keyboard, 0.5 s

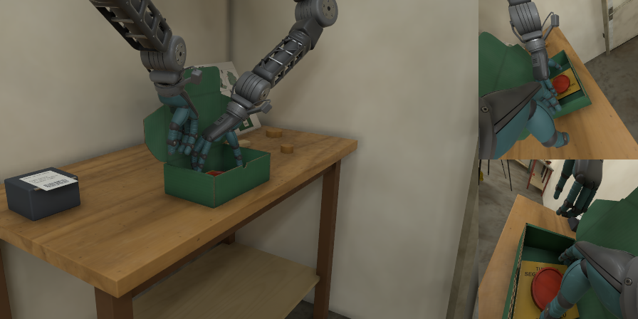R -49 359 1100, 1 100 0, -91 1 -42, 96, tips 15 -12 123, 21 106 124, 4 106 125, -12 107 122. L -132 273 955, -17 97 -18, -36 -24 -90, 45, tips 14 -16 124, 21 -76 125, 4 -77 126, -13 -77 121. Base. Camera 419, 0 30 96, 100 -1 0

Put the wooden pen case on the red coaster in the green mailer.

R> d9 r30 w9 e1 x15 thumb 0 18 2 index 0 -11 2 middle 0 -12 0 ring 0 -12 0
